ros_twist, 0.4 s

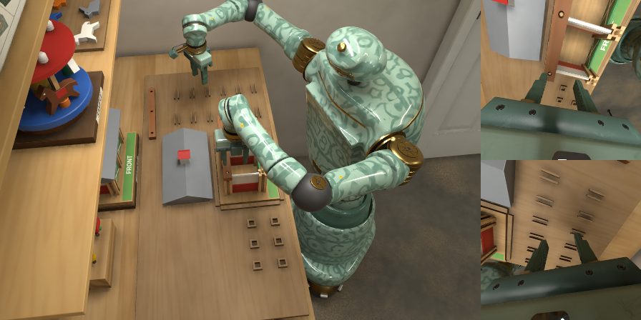R 426 -427 163, 0 0 -100, 25 -97 0, 50. L 469 -4 196, 2 0 -100, -96 29 -2, 50. Base. Camera 753 693 1193, -24 -55 -80, -92 40 0

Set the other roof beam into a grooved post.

right_twist: {linear: {x: 0.137, y: -0.025, z: -0.053}, angular: {x: -0.01, y: 0.00, z: 0.68}}
right_gripper: {position: 0.050}
left_twist: {linear: {x: 0.034, y: 0.226, z: 0.027}, angular: {x: 0.00, y: 0.00, z: 0.00}}
left_gripper: {position: 0.050}
cmd_vel: {linear: {x: 0.000, y: 0.000}, angular: {z: 0.000}}
